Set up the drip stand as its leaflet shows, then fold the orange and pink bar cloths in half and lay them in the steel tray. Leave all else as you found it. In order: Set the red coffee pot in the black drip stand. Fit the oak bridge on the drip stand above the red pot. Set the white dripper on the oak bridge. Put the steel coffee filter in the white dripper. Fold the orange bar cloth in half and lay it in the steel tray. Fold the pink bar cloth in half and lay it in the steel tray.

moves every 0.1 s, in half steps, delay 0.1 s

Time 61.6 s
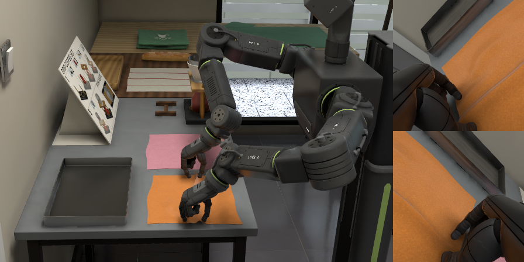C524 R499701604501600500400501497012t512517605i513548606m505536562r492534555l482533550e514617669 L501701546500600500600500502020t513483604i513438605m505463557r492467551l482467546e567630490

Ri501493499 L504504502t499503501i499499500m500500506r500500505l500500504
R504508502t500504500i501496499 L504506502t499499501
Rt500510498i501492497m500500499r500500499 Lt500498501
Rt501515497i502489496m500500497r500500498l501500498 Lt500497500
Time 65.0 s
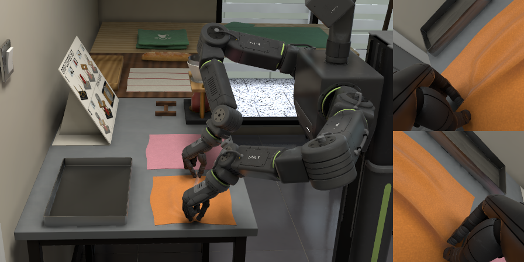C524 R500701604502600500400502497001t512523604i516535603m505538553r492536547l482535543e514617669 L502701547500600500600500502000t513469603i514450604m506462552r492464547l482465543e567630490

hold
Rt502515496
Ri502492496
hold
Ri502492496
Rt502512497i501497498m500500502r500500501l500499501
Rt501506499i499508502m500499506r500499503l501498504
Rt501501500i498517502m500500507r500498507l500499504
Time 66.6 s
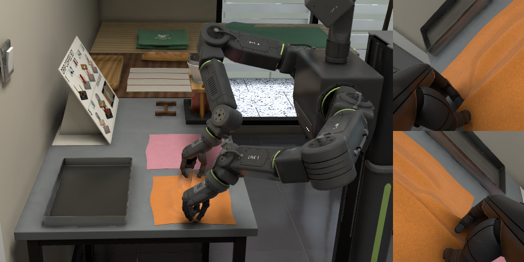C524 R500701605502600500400502497017t512520604i512563605m505537562r492534555l482533549e514617669 L502701547500600500600500502000t513469603i514450604m506462552r492464547l482465543e567630490

R486496501t500489500i501509500
Ri501499501
Ri500495501
R498500502500500502500
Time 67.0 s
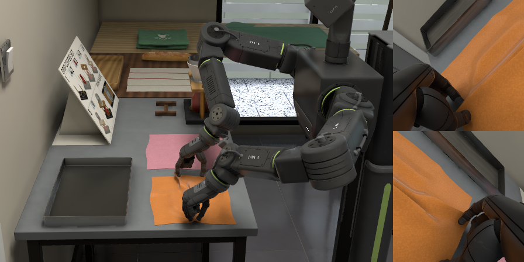C524 R498700604502600500400502497036t512507604i513575605m505537562r492534556l482532550e514617670 L502701547500600500600500502000t513469603i514450604m506462552r492464547l482465543e567630490

Ri500498500
hold
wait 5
R500504502
R500510502
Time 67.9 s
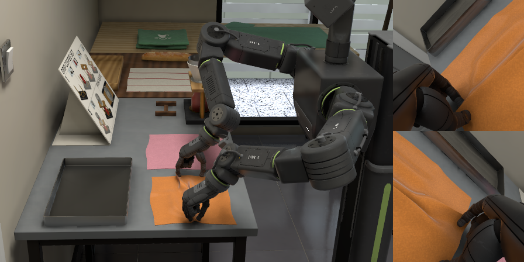C524 R498700605501600500400501497035t512507604i513572605m505537562r492534556l482532550e514617670 L502701547500600500600500502000t513469603i514450604m506462552r492464547l482465543e567630490

hold
hold
hold
R500506502
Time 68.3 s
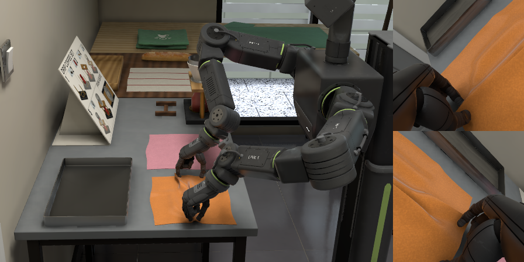C524 R498701605500600500400500497035t512506604i513572605m505537562r492534556l482532550e514617669 L502701547500600500600500502000t513469603i514450604m506462552r492464547l482465543e567630490

R500510502
Rt500505500i500494500
R502512502
R502510502i500494500
hold
R500508502i500498500
hold
Ri501494500r500500499
Rt501510500i501490500m500500498r500500498l500501499
R502508502t501514499i501486499m500500497r500500497l500500498
R502508502
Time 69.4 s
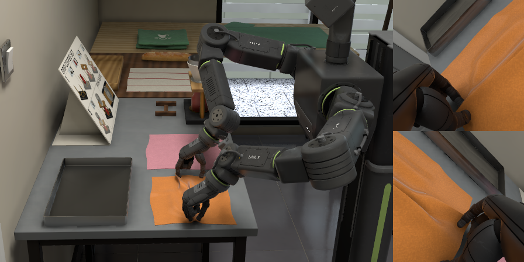C524 R498701604500600500400500497033t512507604i512570605m505537561r492534554l482533549e514617669 L502701547500600500600500502000t513469603i514450604m506462552r492464547l482465543e567630490

Rt501513499i501486499m500500497r500500498l501500498
Rt501512499i501488499r500500498l501501498
Rt501511499i501488499m500500497r500500498
Rt501510499i502488499r500500498l500500498
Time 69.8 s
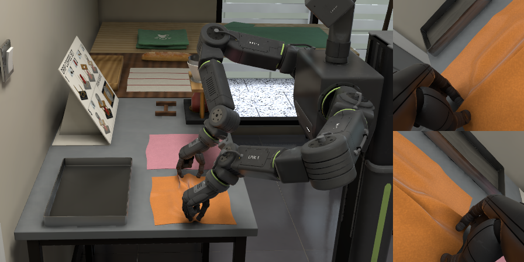C524 R498701604500600500400500497021t512516604i512563605m505537557r492534552l483533547e514617669 L502701547500600500600500502000t513469603i514450604m506462552r492464547l482465543e567630490

Rt501510498i502488498m500500498r499500498l500500498
Rt501508499i502487498m500500498r499500498
Rm500500498r500500498l500501498
Rt500503500i501487498m500500498r500501498
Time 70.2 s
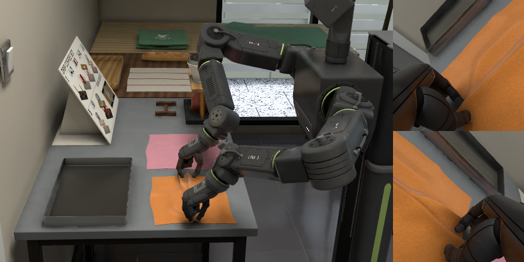C524 R497701605500600500400500497009t514527603i513560605m505537554r492534549l482534544e514617669 L502701547500600500600500502000t513469603i514450604m506462552r492464547l482465543e567630490

Rt500503500i502486498m500501498l500501499
Rt499495502i500502500m500500506r500500505l500499505
R500500502500500500500t499498502m500499509r500499508l500499507 L500500502
Rt499500501
Rt499502501r500500503
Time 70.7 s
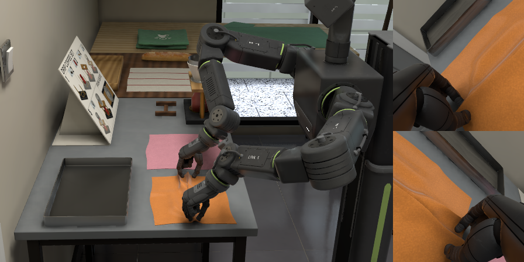C524 R497701605499600500400499497009t513527604i513561605m505536560r492533554l482533549e514617669 L501701547500600500600500502000t514467603i514450604m506462552r492464547l482465543e567630490

Rt499504500 L502500502t500493498
Ri500501501
Rt500506499
Rt500495499i500495500 Lt500494498i501505499
R500506502t499492499
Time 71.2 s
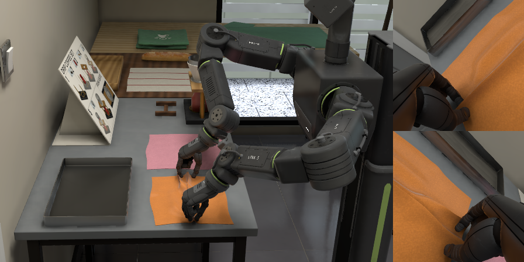C524 R497701604500600500400500497009t513527605i513563606m505536562r492534556l482533550e514617669 L501701546500600500600500502000t514465603i514450604m506462552r492464547l482465543e567630490

R502508502t499502500 Lt500493498
R504510502t500502501i500494500
Li500506498
R502508502t500505500i501493500
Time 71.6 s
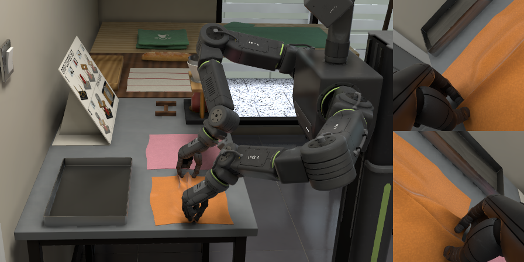C524 R497701604499600500400499497010t513526605i512560606m505536562r492534556l482533550e514617669 L502701546500600500600500503000t514465603i514450604m506462552r492464547l482465543e567630490

Rt500506499i500497499
Rt500507499
Rt500506498i501490498
Rt501510497i502488498m500500498r500500498l500500498
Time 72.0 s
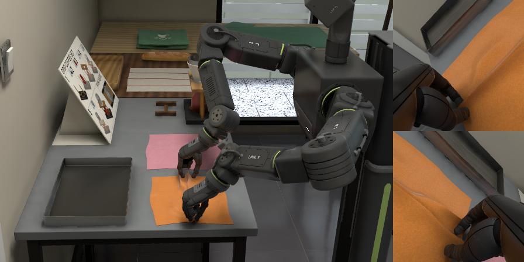C524 R497701604500600500400500497006t512528605i512556605m505536562r492534556l482533550e514617669 L502701547500600500600500502000t514465603i513450604m506462552r492464547l482465543e567630490

R500506504t501513495i502486496m500500497
Rr500500497l501500498
R498506502m500500497l501500498
Ri500497499r500500498
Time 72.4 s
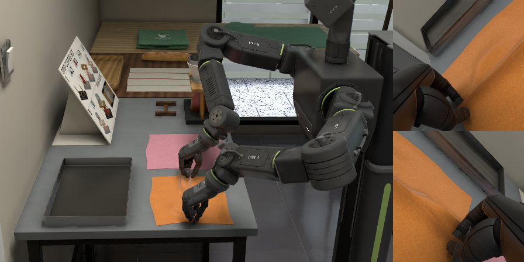C524 R497701605500600500400500497000t513532603i514545603m505536559r492534553l482533548e514617669 L501701547500600500600500502000t514465603i513451604m506462552r492464547l482465543e567630490

Rm500500497r500500498l500500498
R500506502r500500498l500500498
Rt501508498m500500497r500500498
Rr500500498l500500498
Rm500500498r500500498
Rt501509497m500501498r500501498l500501498
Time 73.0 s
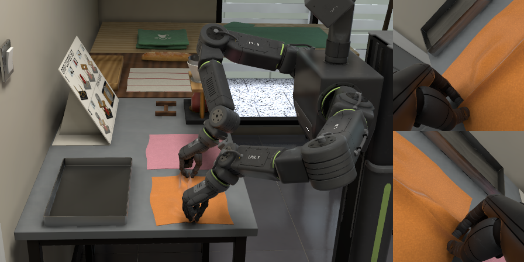C524 R497701604500600500400500497000t512533603i514546603m506537554r492533549l482533545e514617669 L502701547500600500600500502000t514465603i513451604m506462552r492464547l482465543e567630490

hold
R498494502t502514494i502490496 L500488502t501487495i502512496
R496472502t502518492i502487494r499501499l500501500 L498468502t502484493i503515494
R492440501i503486494 L494436502t502483492i503516493
R492406501r500501499e521426513 L492406503
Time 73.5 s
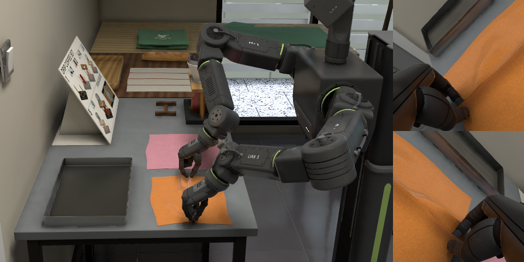C524 R497700604500600500400500497000t512533603i514546603m506538553r492534548l482535543e514617670 L501700546500600501600500503000t514464603i514451604m506462552r492464547l482465543e568629490

R484390505t502518492r500501499e531408514 L482388505
R467386508e533418522 L465386510
R443402514500498500500e528444532 L441402514500498500500
R416424522500496498500t505512495e516476537 L416426522
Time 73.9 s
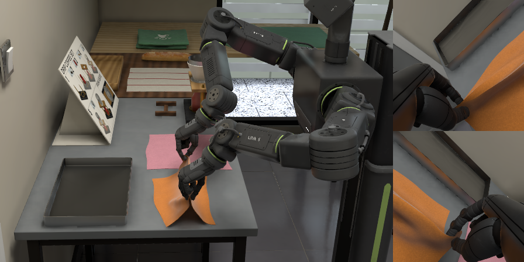C524 R494684605499600500400499497000t510540601i521543603m506538553r492536547l482535543e518604673 L498683547500600501600500503000t514464603i514451604m506462552r492464547l482465543e569624490

R400450527e504506536 L400450529498496500500
R394472531500496500500 L394470531498496500500
R406486528 L404484530498496502500e424478555
R424494523500496502500 L422492523500496502500e439486548
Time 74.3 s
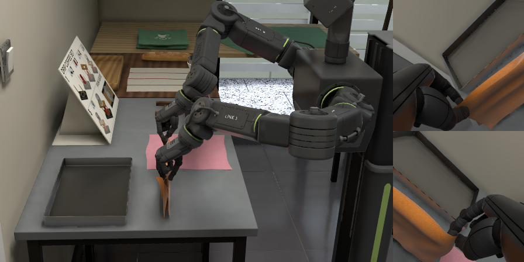C524 R478673608501600500400501495000t509545599i520541602m506538553r492536547l482535543e520602679 L482673550501600500600499505000t514464603i514451604m506462552r492464547l482465543e557617497

R451496517 L449496515
R475498510
L492500503
hold
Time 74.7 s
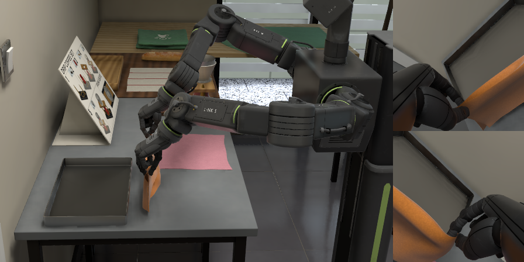C524 R468673611500600500400500493000t509545599i520541602m506538553r492536547l482535543e519604680 L471672553501600500600499506000t514464603i514451604m506462552r492464547l482465543e550615503

hold
hold
hold
R502500502 L502498502
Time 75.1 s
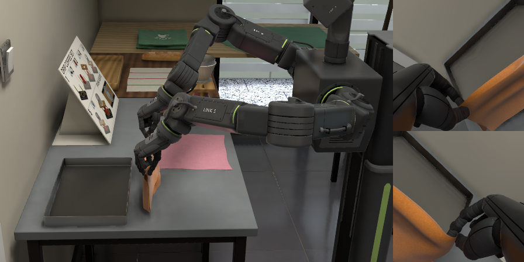C524 R467673611500600500400500494000t509545599i520541602m506538553r492536547l482535543e519604680 L471672553501600500600499506000t514464603i514451604m506462552r492464547l482465543e549615504

R502500504
hold
L502500502
hold
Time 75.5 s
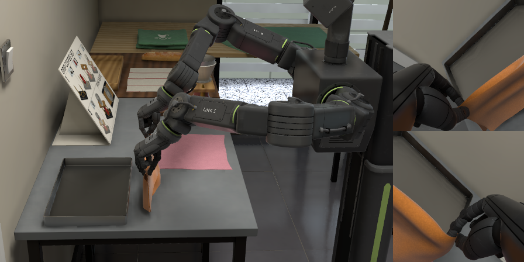C524 R467673612500600500400500494000t509545599i520541602m506538553r492536547l482535543e519604680 L471672554501600500600499506000t514464603i514451604m506462552r492464547l482465543e549615504

hold
L502498502
hold
hold
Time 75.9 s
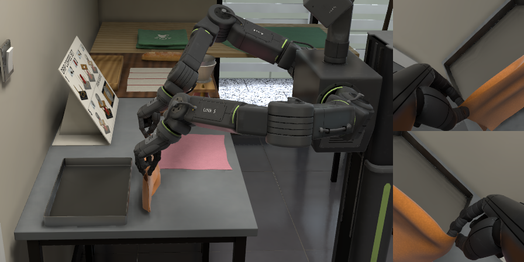C524 R467673612500600500400500494000t509545599i520541602m506538553r492536547l482535543e519604680 L471672554501600500600499506000t514464603i514451604m506462552r492464547l482465543e549615504

hold
hold
R480506501500500502500 L480506501500500502500
R454512499500500504500 L456512499500500504500
R430522497500500506500 L430522497499500508500
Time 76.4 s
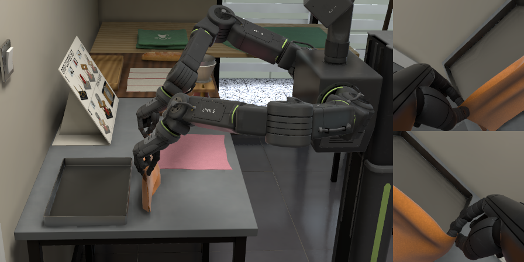C524 R466673612499600500400499494000t509545599i520541602m506538553r492536547l482535543e519605680 L469673554500600500600500506000t514464603i514451604m506462552r492464547l482465543e549615504

R414530496499500510500 L416530496499500510500
R410538496499500514500 L410536496499500514500e453528541
R410542498499500518500 L410542496499500518500e453528545
R414546496499500522500e480568465 L412546496499500522500
